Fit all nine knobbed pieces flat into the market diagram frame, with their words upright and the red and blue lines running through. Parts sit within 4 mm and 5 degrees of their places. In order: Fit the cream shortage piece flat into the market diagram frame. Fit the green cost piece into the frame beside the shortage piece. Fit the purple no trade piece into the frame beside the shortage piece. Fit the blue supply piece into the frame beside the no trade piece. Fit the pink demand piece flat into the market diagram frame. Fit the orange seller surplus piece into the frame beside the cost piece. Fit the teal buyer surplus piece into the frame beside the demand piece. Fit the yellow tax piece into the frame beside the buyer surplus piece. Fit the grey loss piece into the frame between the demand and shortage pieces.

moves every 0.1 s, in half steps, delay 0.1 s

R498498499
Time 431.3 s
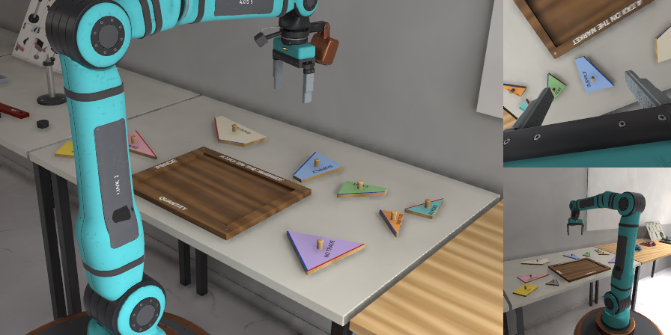C526 R526643645500600500446500584110

E503490
E509466
E516440
E520425
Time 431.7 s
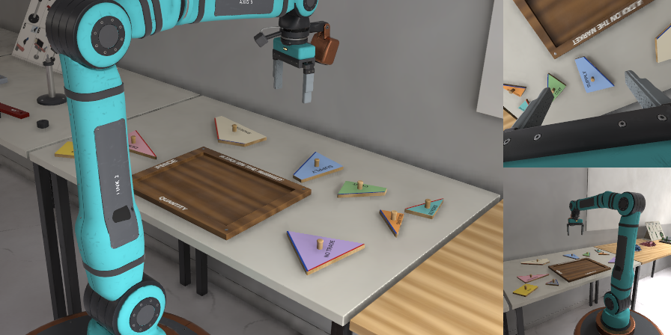C526 R526643645500600500446500584110

E518434
E511458
hold
hold
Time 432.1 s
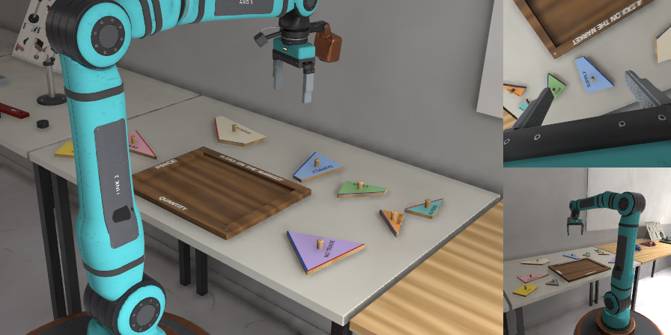C526 R526643645500600500446500584110

hold
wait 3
E504505
E520526
E541555
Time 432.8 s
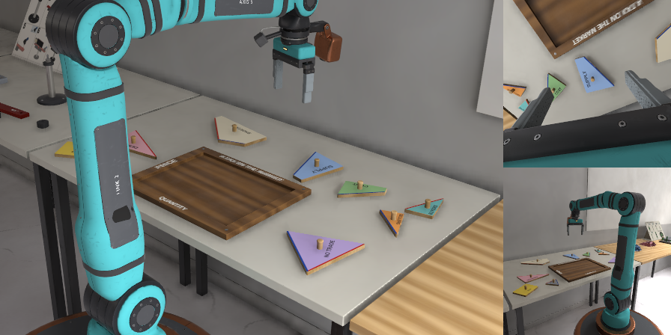C526 R526643645500600500446500584110

E558578
E561582
E547563
hold
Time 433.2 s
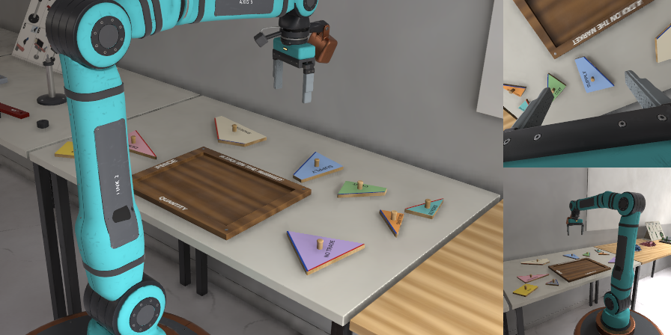C526 R526643645500600500446500584110

hold
hold
hold
hold
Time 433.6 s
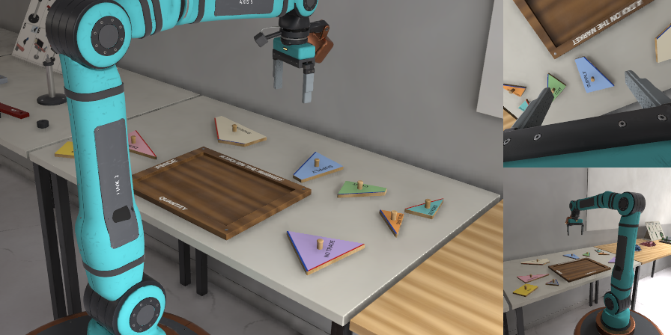C526 R526643645500600500446500584110

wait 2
E490501
E466504
E437508
E419510
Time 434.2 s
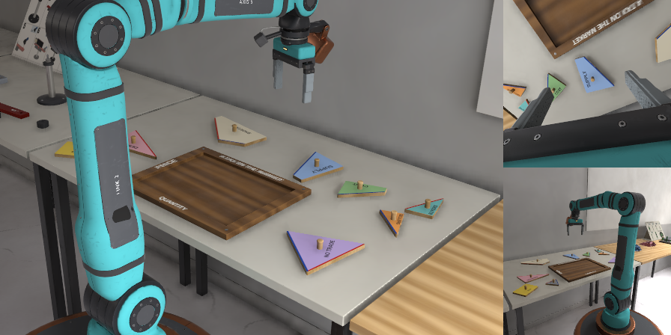C526 R526643645500600500446500584110

E422510
E446507
hold
hold
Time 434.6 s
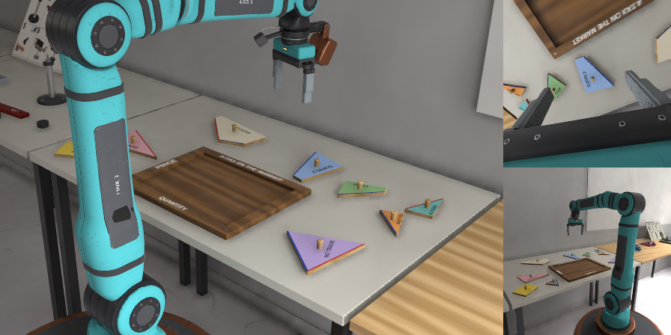C526 R526643645500600500446500584110

hold
hold
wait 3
B494498500
B484495500
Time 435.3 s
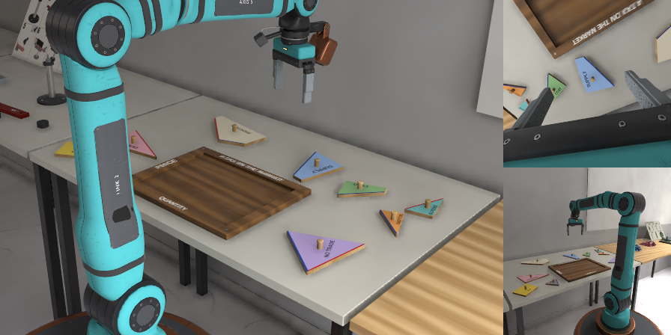C526 R526643645500600500446500584110

B471492500
B459489500
B450487500
B444485500
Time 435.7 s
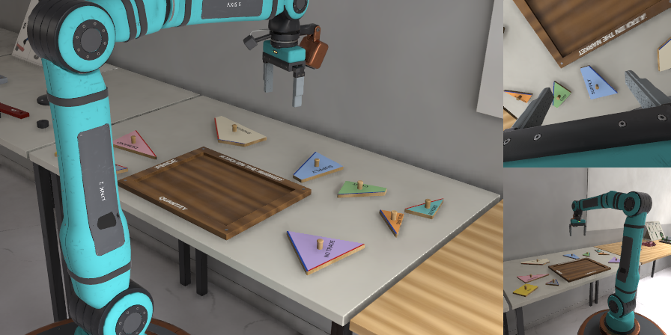C526 R518643636500600500446500584110

B441483500
B440483500
B441484500
B446485500
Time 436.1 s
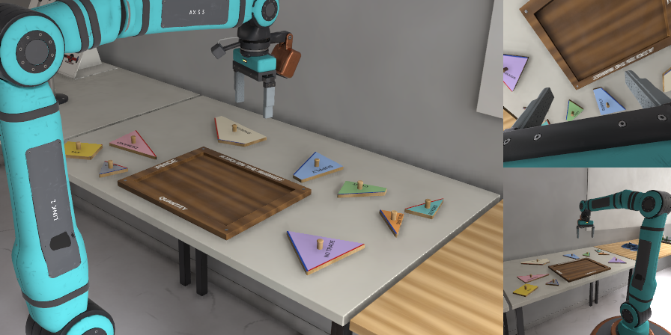C526 R500643617500600500446500584110

B454487500
B464490500
B475493500
B488497500
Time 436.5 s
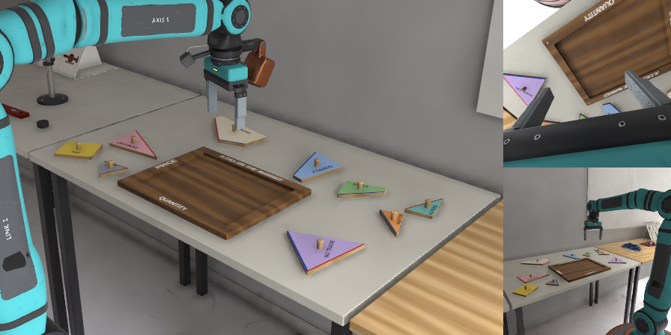C526 R486643601500600500446500584110

hold
hold
hold
hold
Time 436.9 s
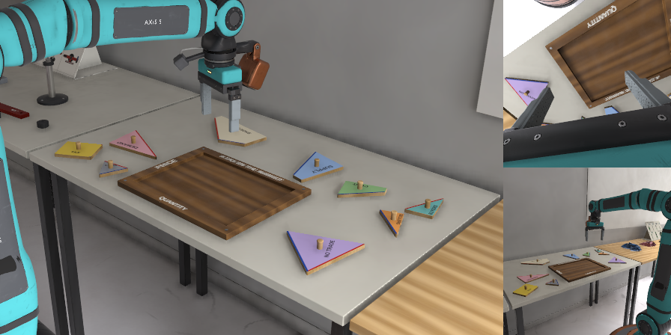C526 R485643599500600500446500584110

R498498511502494497460
R501498524503488495460
R502498544505478492460
R501498559510472490460
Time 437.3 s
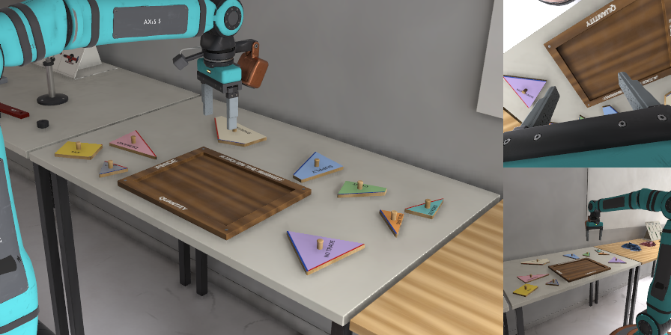C526 R485643601501600501443500582080

R502498571512466487461
R502500577513462487500
R503500581515460487500
R502502582516460487500
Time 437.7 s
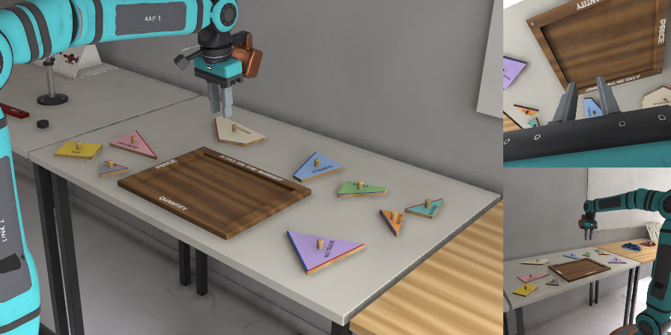C526 R485643613508599507428500570029

R501502581518460487500
R502502582517460490500
R503504580518460491500
R502504580518460492500
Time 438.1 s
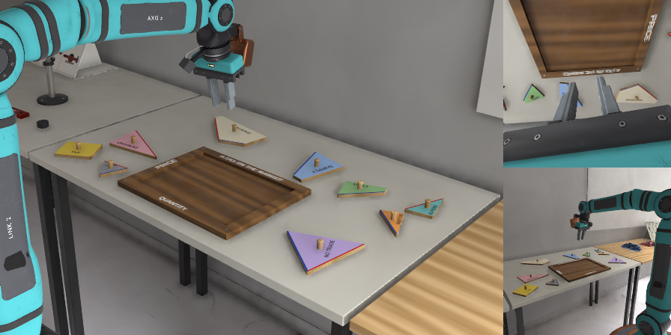C526 R486643627512598519414501550029

R502506580521460494500
R503508579522460495500
R505508579521460495500
R504508578522460496500
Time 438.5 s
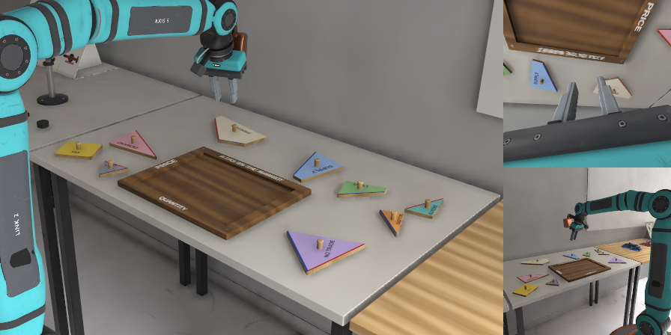C526 R486645642509594532404500528029

R503510579522460497500
R502512579520460499500
R503514578520460500500
R505514578522460501500
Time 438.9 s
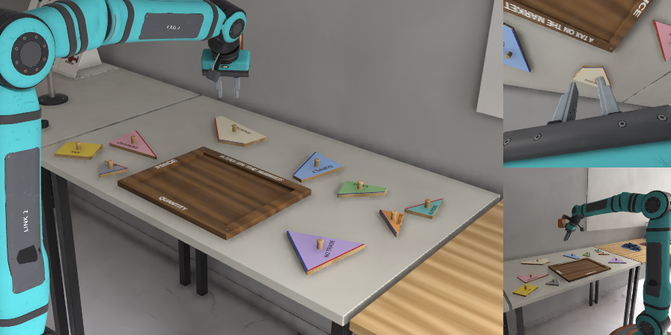C526 R487647656502589545400500503029

R504518578522460503500
R505520577522460504500
R504520578519460505500
R506522577519460508500
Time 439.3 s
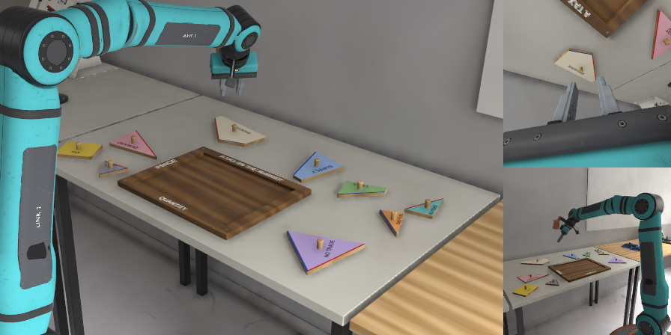C526 R488650670489583554402501479029

R505524578521460508500
R504528578520460509500
R504530578519460510500
R505532576517460511500
